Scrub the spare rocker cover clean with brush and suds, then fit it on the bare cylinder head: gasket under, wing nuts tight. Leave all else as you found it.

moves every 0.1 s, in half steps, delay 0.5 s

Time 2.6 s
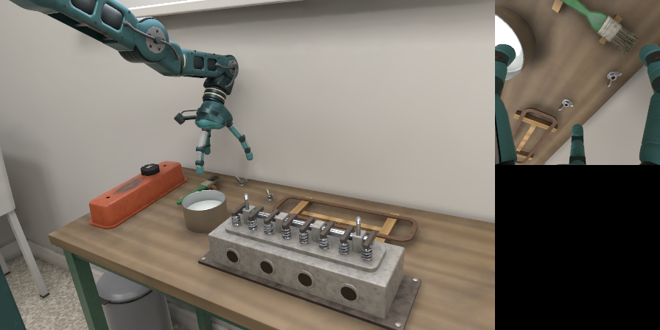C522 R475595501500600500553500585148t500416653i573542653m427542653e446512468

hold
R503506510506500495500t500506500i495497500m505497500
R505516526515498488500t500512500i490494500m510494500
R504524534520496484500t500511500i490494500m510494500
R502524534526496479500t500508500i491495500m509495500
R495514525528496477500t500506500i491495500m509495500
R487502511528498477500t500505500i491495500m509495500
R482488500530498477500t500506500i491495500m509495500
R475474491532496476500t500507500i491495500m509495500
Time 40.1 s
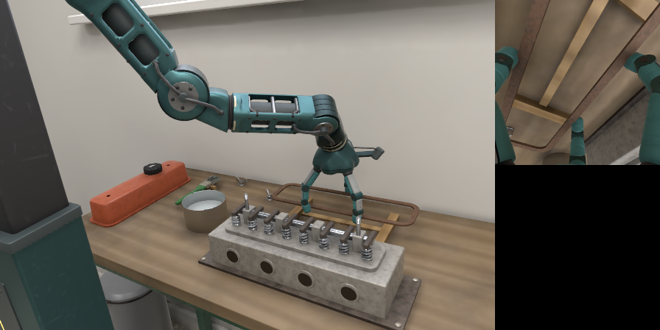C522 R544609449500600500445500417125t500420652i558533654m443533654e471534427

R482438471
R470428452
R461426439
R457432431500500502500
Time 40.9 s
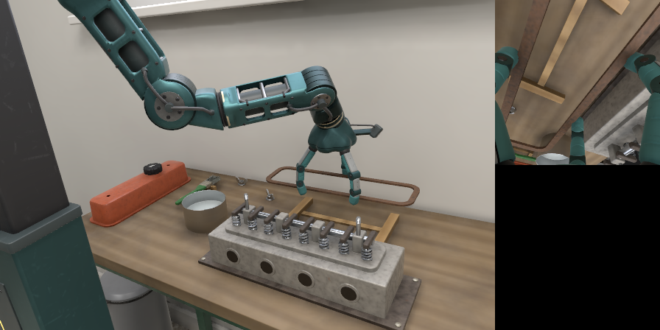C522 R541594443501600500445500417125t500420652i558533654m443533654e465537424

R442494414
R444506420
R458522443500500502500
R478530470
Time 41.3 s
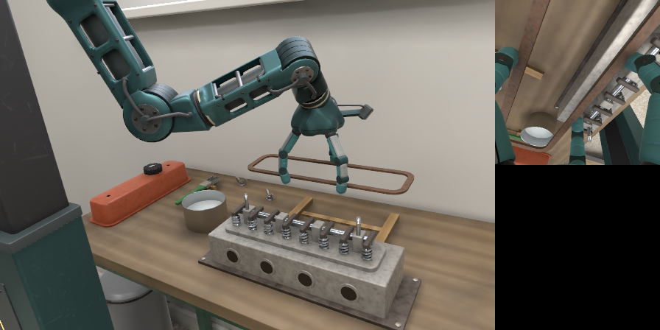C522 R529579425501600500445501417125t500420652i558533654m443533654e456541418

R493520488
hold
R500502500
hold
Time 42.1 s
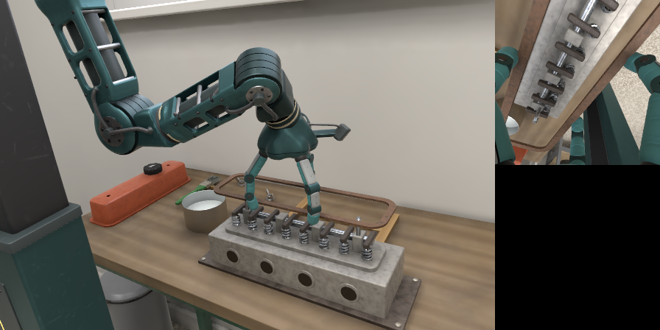C522 R515582405500600501445501417125t500420652i558533654m443533654e447543414

R500558502
R500556500
R500546500
R500534500
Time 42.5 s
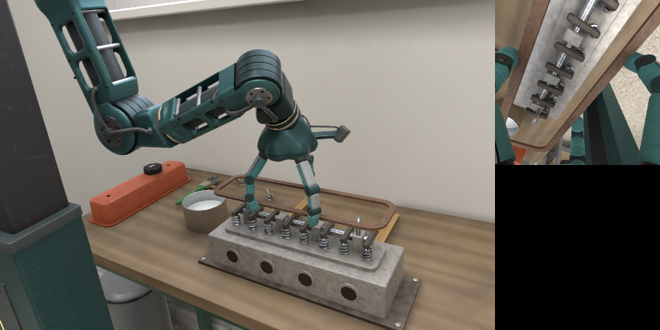C522 R515583404500600501445500417125t500420652i558533654m443533654e447543415

R500522500
R500512500
hold
hold
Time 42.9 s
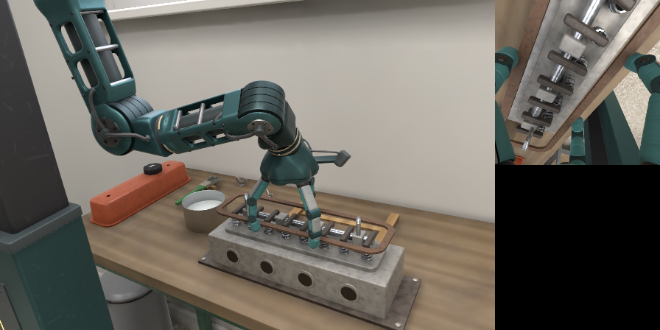C522 R515595405499600501445500417125t500420652i558533654m443533654e445543415

hold
R498504500
R498508500
R500510500500500498500
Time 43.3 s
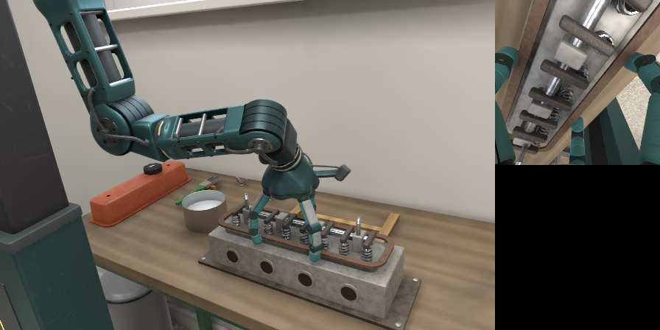C522 R515600405500600501445500417125t500420652i558533654m443533654e445543415

R500508500
hold
R500502500
hold
hold
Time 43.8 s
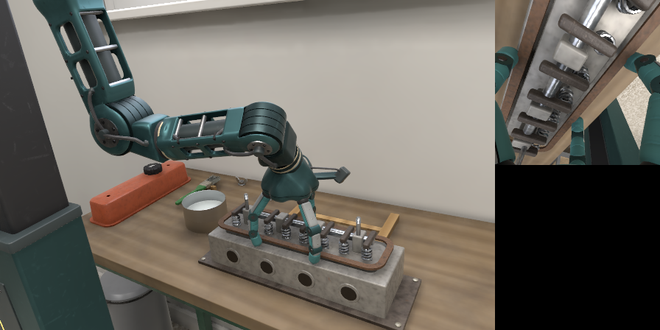C522 R515602405500600501444500417125t500420652i558533654m443533654e444544416

Rt500513503i493496501m507496501
R500504500t500506502i502501501m498501501
Rt500498501i512507499m488507499
R498500500t500498501i514508498m485509498
R498484500500500500500t500495500i514508497m486508497
R498458500t500497500i507504498m493504499
R490434507498498500500i502501500m498501500
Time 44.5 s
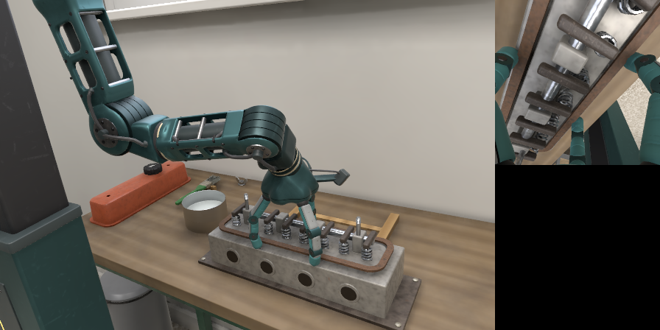C522 R515602405500600500444500417125t500420652i558533654m443533654e444544416

R477422516496498498500i499499500m501499500
R454428533494494498500
R433442549492490499500
R424456564490484499500
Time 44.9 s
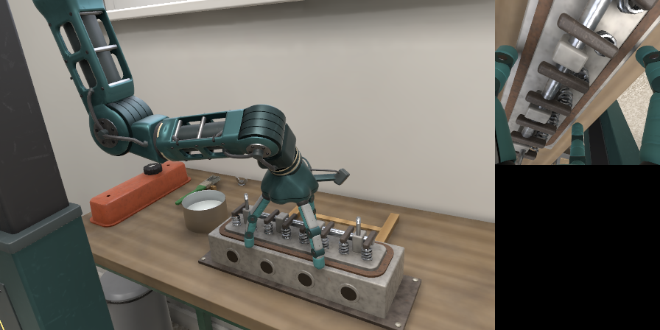C522 R515601405500600500444500417148t500417653i572541653m428541653e444544416

R425468574492478501500
R429480577494472502500
R432488581496468502500
R436494581498466504500
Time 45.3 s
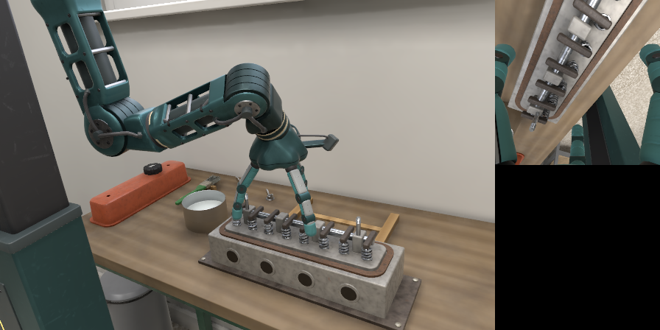C522 R510586408502600497446499416148t500416653i573542653m427542652e440544418

R438498581500464506500
R440502581502462506500
R440506581502462506500
R438508581504462506500
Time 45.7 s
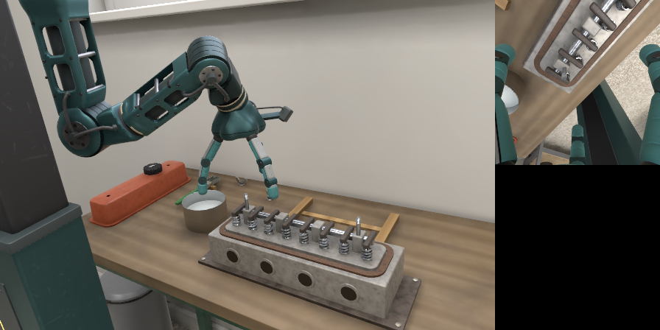C522 R493578423503600491461493408148t500416653i573542652m427542652e425545423

R436510581504464506500
R434512579507464508500
R432514579507464508500
R430518581507464508500
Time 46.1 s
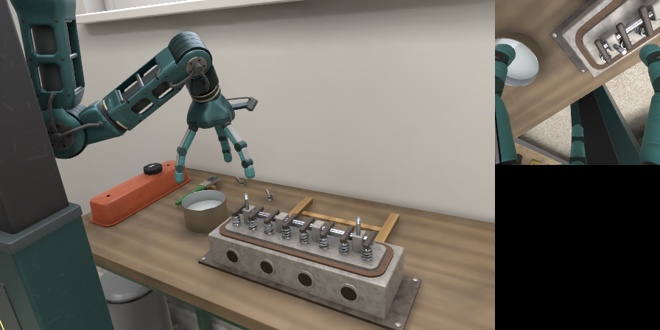C522 R480577441503599490487491401148t500416653i573542652m427542652e415544420

R430518581507464508500
R430518579507464508500
R428520579507464508500
R428522581507464508500
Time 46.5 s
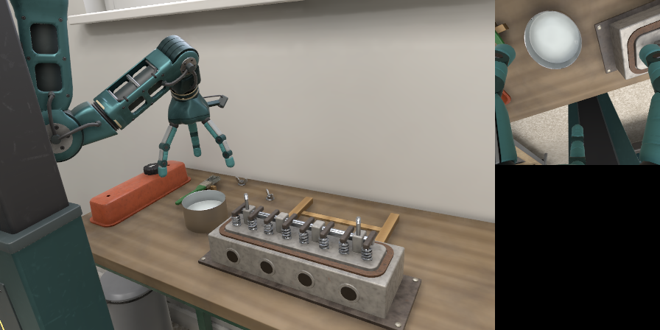C522 R463579461501600494519493402148t500416653i573542652m427542652e415543412

R428522581506464506500
R426522580506464502500
R426522580504464500500
R429526577504464498500
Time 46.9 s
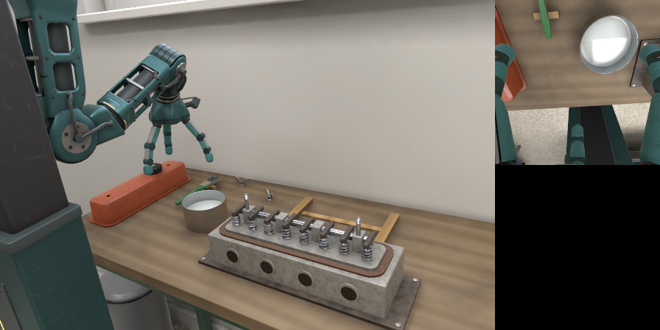C522 R447583478498600496545498411148t500416653i573542652m427542652e423544412

R433530571504466496500
R452530552504476498500
R472528530502486498500
R487520513502492500500
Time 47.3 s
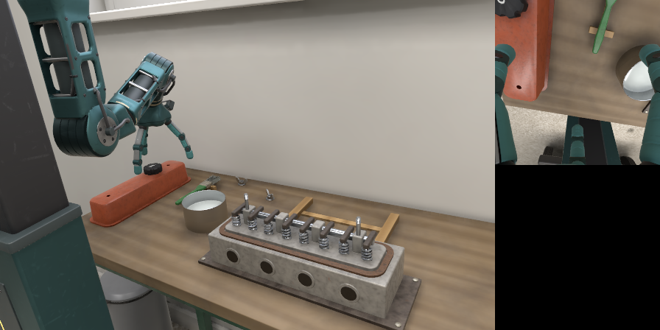C522 R431588495497600499567501426148t500416653i573542652m427542652e429545422

R494508506
hold
R500502502
hold
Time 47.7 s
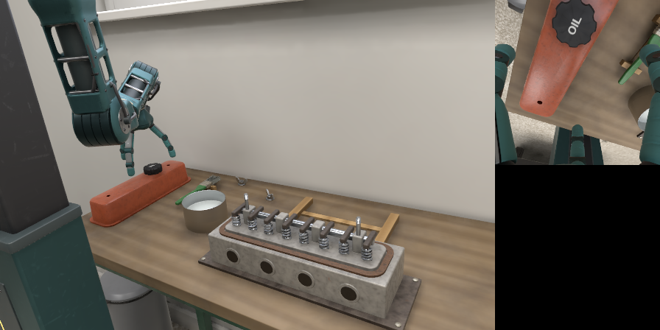C522 R420593507500600500581500441148t500416653i573542652m427542652e430545431

R500500500
R500502500t500503500i497498500m503498500
R500518500t500508500i492496500m508495500
R500534500t500509500i495497501m505497501
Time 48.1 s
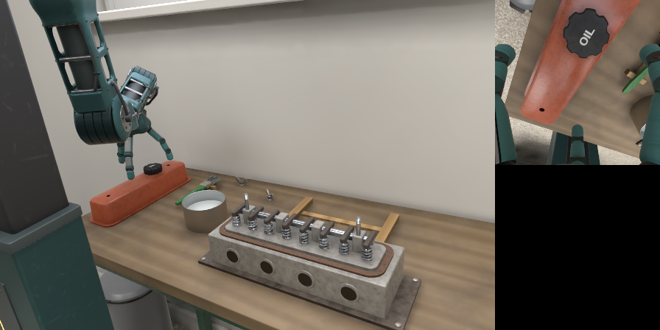C522 R418596509500600500583500444148t500416653i573542652m427542652e429545433

R500544500t500508502i489494503m511493503
R500550500t500498500i499499500m502499500
R500552500t500500499i499499499m502499499
R500548500i500500498
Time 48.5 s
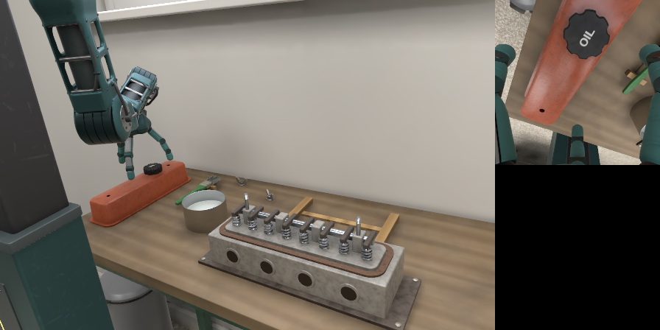C522 R418596509500600500583500444148t500417653i572541652m428542652e429545433

R500538500t500504499
R500526500t500511502i487493502m514492502
R500512500t500502500i501500500m500500499
R500504500m497502499
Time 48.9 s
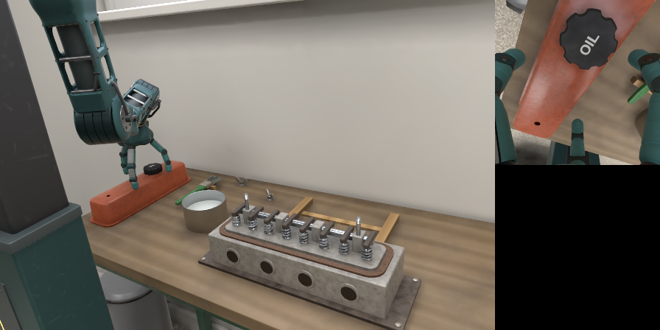C522 R418605509500600500583500444129t500425654i562536654m438536654e429545433

Rt500496499
Ri502501499
Rt500510500i492496500m510494500
Rt500528502i481489502m519489502
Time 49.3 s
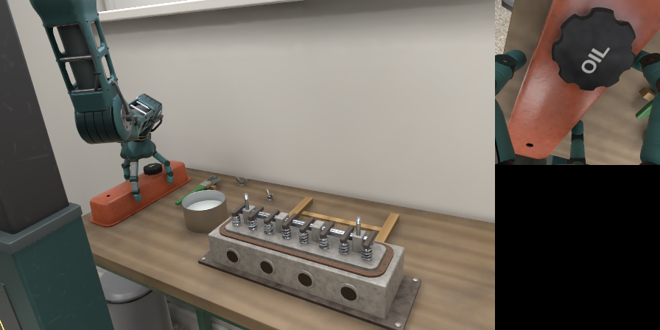C522 R418614509500600500583500444123t500429653i560534653m440534653e429544434

Rt500527501i481489501m519489501
Rt500527500i482489500m518489500
Rt500527500i482489500
Rt500528499
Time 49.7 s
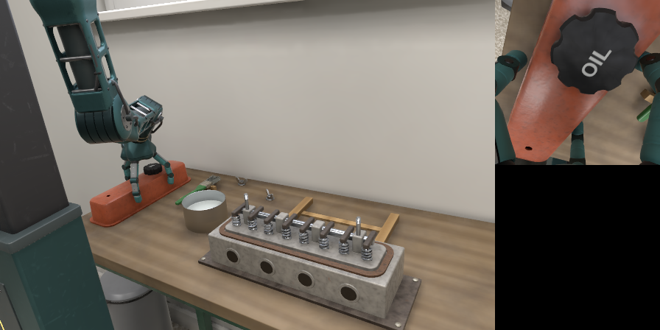C522 R418615509500600500583500444127t500428653i562536653m438536652e429544434

R500502500t500530498
Rt500531498i483490500
hold
hold
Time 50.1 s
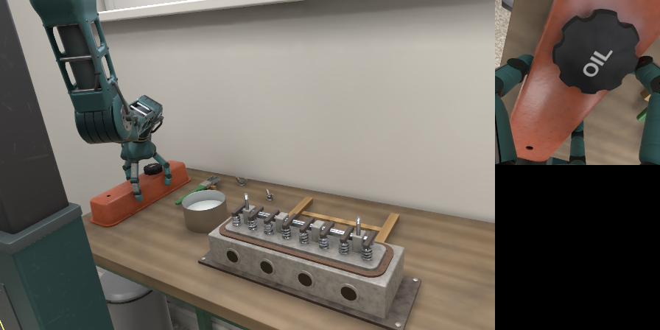C522 R418614509500600501583500444107t500438655i553531654m447531653e429544434

R500490500
R500474500
R498452504
R498438502
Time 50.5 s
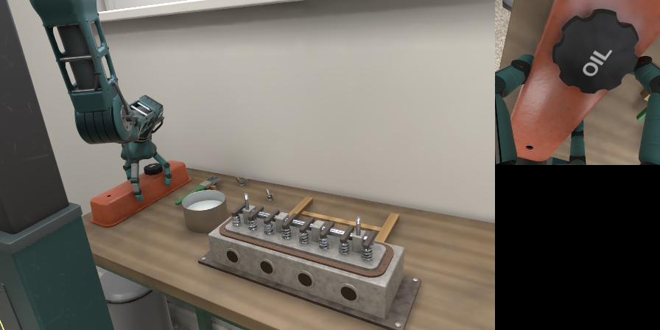C522 R418614509500600501583501444106t500439655i553531654m447531653e430544434

R500436500
R500446498
R500470500
hold
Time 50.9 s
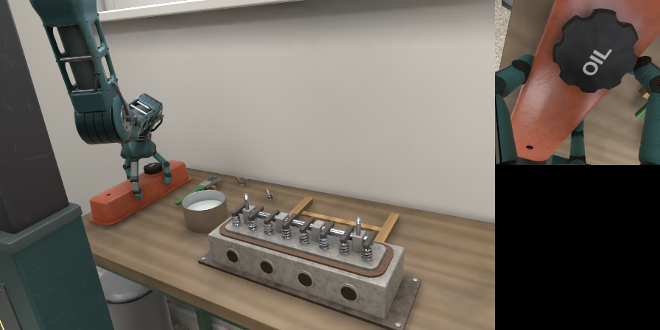C522 R418612509500600500583500444106t500439655i553531654m447531653e429545433

hold
hold
R510478493500502502500
R519460485500508502500
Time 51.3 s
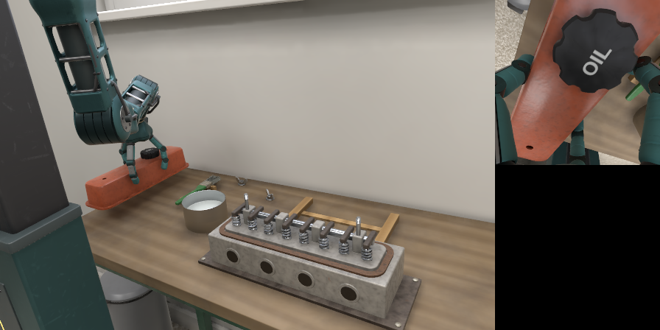C522 R418600509500600500583500444106t500439655i553531654m447531653e429545433

R536456471502516502500
R553460458500522502500
R568464443500530502500
R576466436500534502500
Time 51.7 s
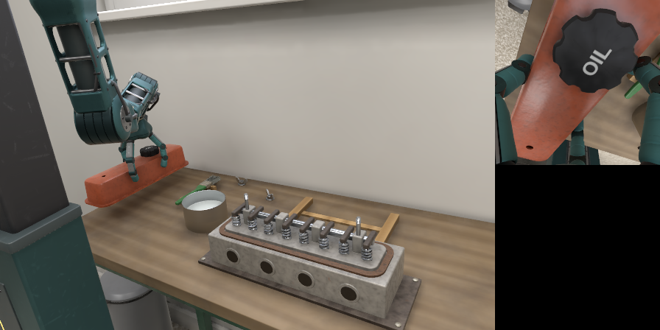C522 R418600509500600500583500444106t500439655i553531654m447531653e429545433

R577466432500534500500
R579468432500534500500
R579470430498534498500
R579470430496534498500
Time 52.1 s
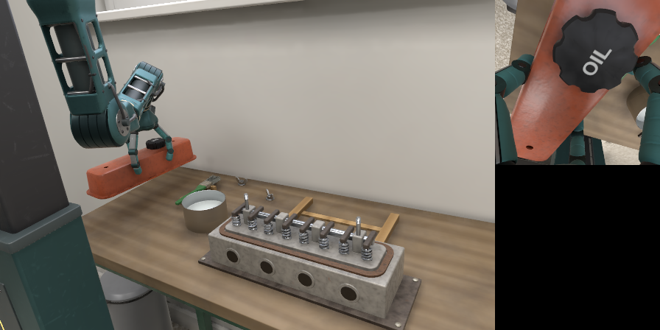C522 R426592503499600500576501435106t500439655i553530654m447531653e430545427

R579472430498534498500
R579472432498534498500
R579472428498536498500
R579474428498538498500
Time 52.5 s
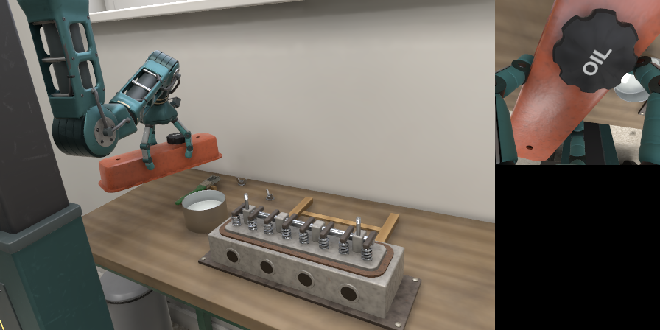C522 R443585489498600501557502418106t500439655i553530654m447531653e426545416

R577476426498538498500
R575476422498536498500
R572478421500536496500
R572480419500536496500
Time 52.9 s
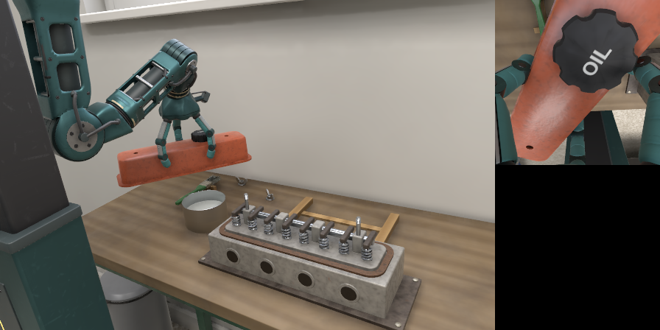C522 R460579474498600500534501406106t500439655i553530654m447531653e421545415

R572482419498536496500
R572484417498536496500
R570486417500534498500
R570486415500532498500
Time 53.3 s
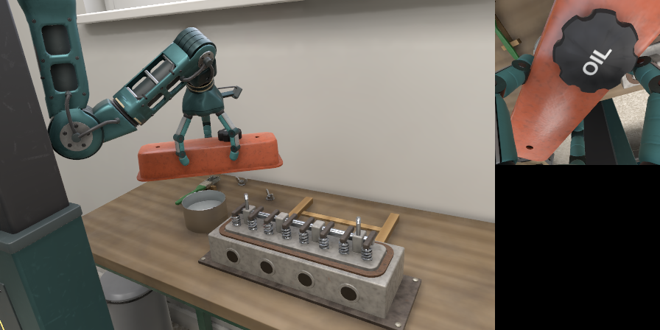C522 R476574457499600500506500400106t500439655i553530654m447531653e422545420

R568488415500530498500
R566490413500528498500
R564494413500526500500
R560500417500522500500
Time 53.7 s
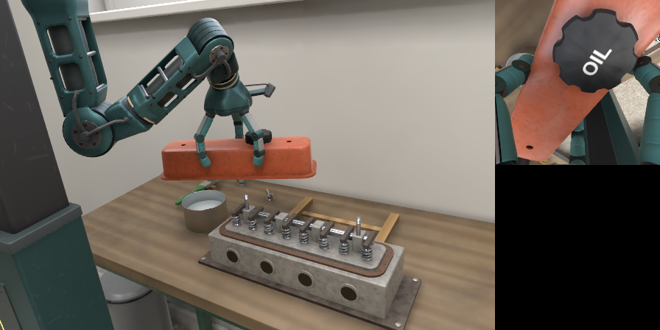C522 R492571439501600500479500402106t500439655i553530654m447531653e430545422

R544512439500516500500
R525520462500510500500
R509514483
hold
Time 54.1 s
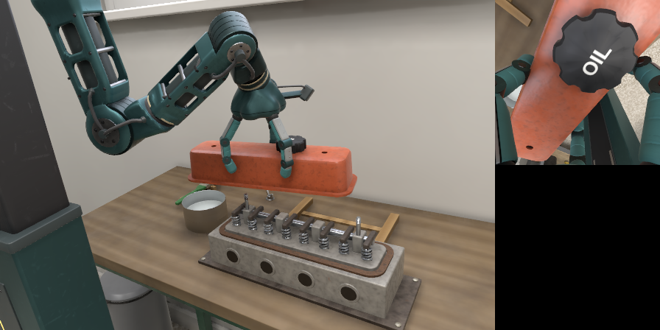C522 R508569418501600500454501411106t500439655i553530654m447531653e446543417

hold
hold
hold
R500516500
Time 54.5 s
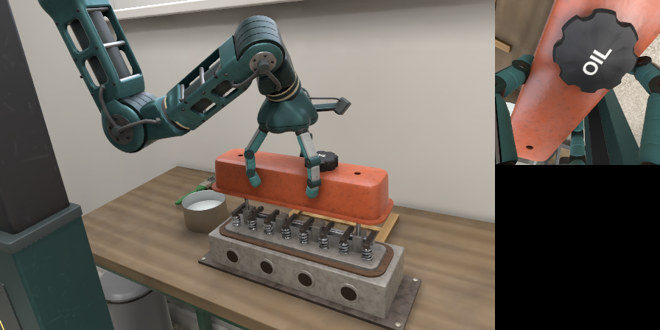C522 R517573406500600501445501416106t500439655i553530654m447531653e451542413

R500538500
R498552502
R498554502
R498542500
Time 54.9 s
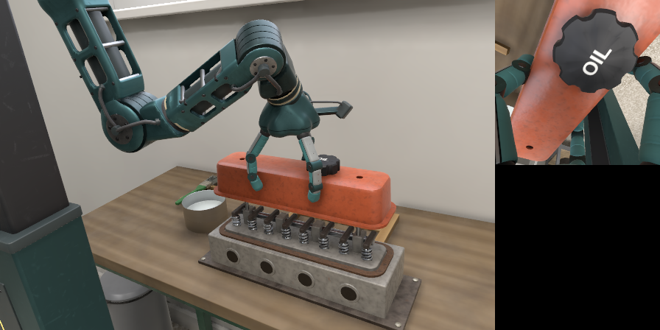C522 R517573406500600500445500416106t500439655i553530654m447531653e451542414

R500524498
R500510500
R498502500
hold
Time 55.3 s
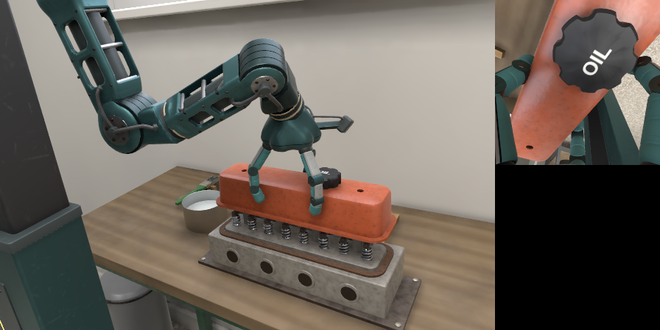C522 R517581406500600501445500416106t500439655i553530654m447531653e448543415

hold
hold
hold
R498500498
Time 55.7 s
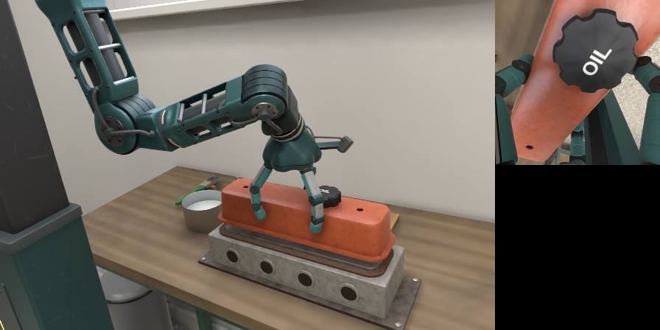C522 R517588406500600500445500416106t500439655i553530654m447531653e447543415

R496504498500502498500
R496506498
R498504498
R500504500500500500500
R500506500
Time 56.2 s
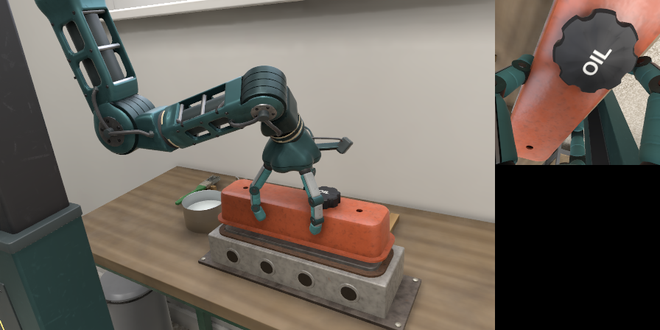C522 R517588406500600500445500416106t500439655i553530654m447531653e446543415

R500508500
R500510500
R500508500
R498506500
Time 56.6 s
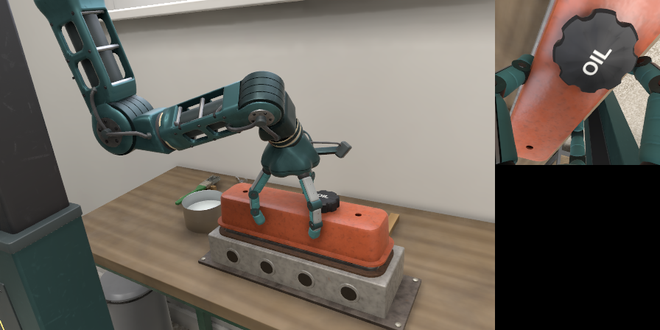C522 R516590406501600500445501417106t500439655i553530654m447531653e445543416

R498502500
hold
hold
R498502500t500516500i491495500m509495500
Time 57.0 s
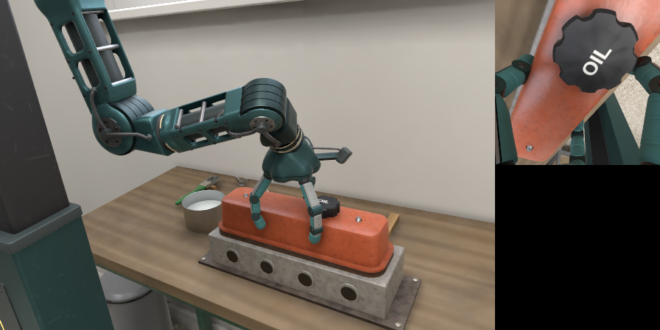C522 R516593406500600500444500417106t500439655i553530654m447531653e445543416

R498504500t500500501i500500501m500500501
Rt500499500i501500500m499500500
R500502502t500499500i501501500m499501500
R500490502t500499500i502501500m498501500
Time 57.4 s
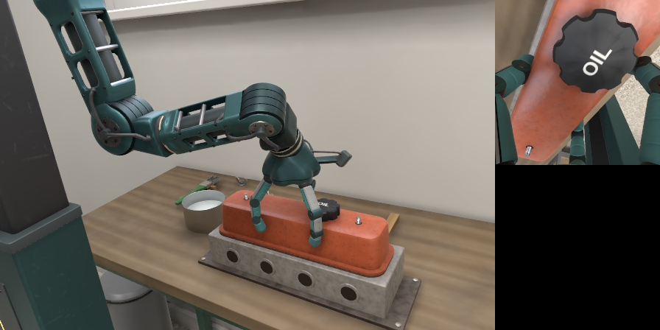C522 R516594406501600500445501417106t500439655i553530654m447531653e445543416

R500474500t500499500i503502500m497502500
R500458500t500494499i507504500m494504500
R500450500t500495498i507504499m495503499
R500456500i504502498
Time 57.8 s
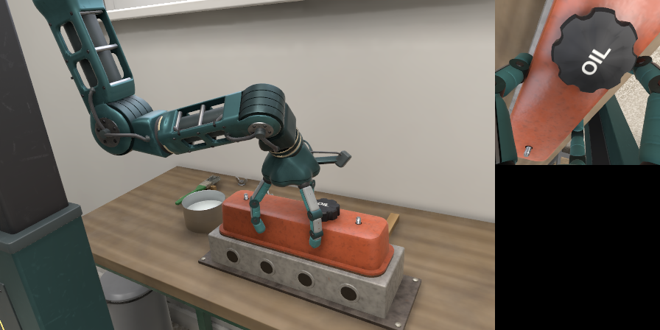C522 R516595406501600500444501417110t500435655i554531654m446531654e445543416

R500468500
R500484500t500499499i500500499
hold
hold
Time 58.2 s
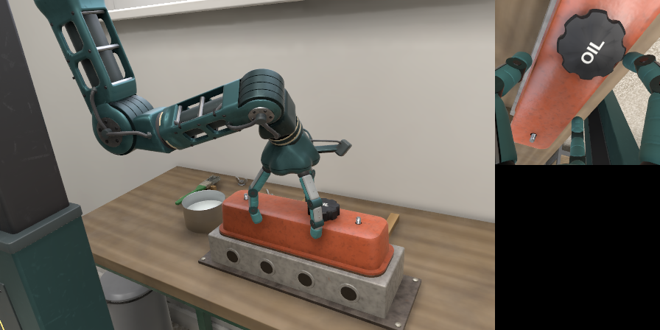C522 R516588406501600500444501417120t500431655i559534655m441534654e446543416

R499494508494488496500t500503500i498499500m502499500
R495488518485474491500t500509500i494496500m506496500
R492484533475456486500t500512500i490494500m510494500
R489480543467442482500t500509500i490494500m510494500
